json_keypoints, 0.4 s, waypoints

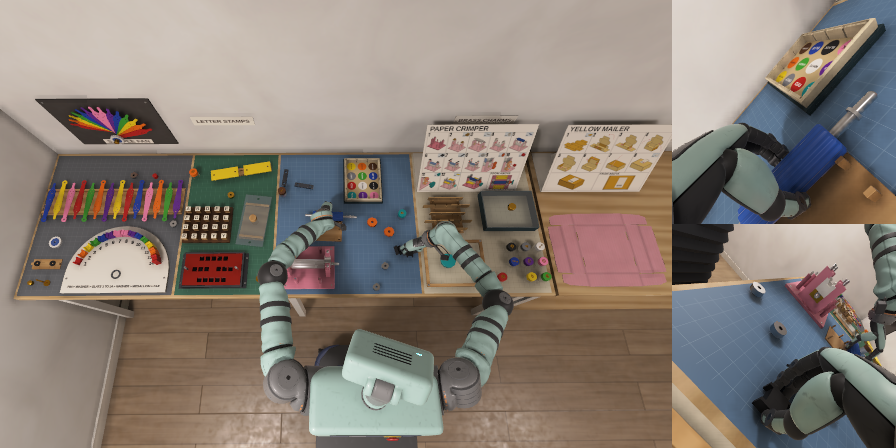R 544 -197 16, 0 0 -100, -4 100 0, 18, tips 13 23 104, 20 54 105, 5 54 105. L 697 127 23, 0 0 -100, -100 4 0, 32, tips 13 -16 104, 20 -60 105, 6 -60 105. Base. Camera 111 99 1420, 37 0 -93, 0 -100 0
{"right": {"points": [543.4, -196.6, 136.3, 544.3, -215.8, 16.3, 542.9, -177.5, 16.3], "thumb": [13.0, 22.9, 104.2], "index": [20.4, 54.0, 105.2], "middle": [4.9, 53.6, 104.9]}, "left": {"points": [696.7, 127.4, 142.8, 670.8, 128.4, 22.9, 722.4, 126.5, 22.8], "thumb": [12.9, -16.0, 104.2], "index": [19.9, -60.3, 105.3], "middle": [5.5, -60.2, 105.4]}, "base": [0.0, 0.0, 0.000]}

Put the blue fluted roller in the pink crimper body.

{"right": {"points": [544.1, -195.9, 149.7, 544.6, -207.8, 29.7, 543.8, -184.4, 29.7], "thumb": [14.0, 38.2, 99.8], "index": [19.2, 46.3, 103.1], "middle": [4.6, 46.9, 102.5]}, "left": {"points": [696.4, 128.0, 159.0, 679.1, 128.6, 39.0, 713.5, 127.3, 39.0], "thumb": [15.9, -49.7, 92.7], "index": [18.4, -42.9, 100.1], "middle": [4.6, -42.0, 98.3]}}
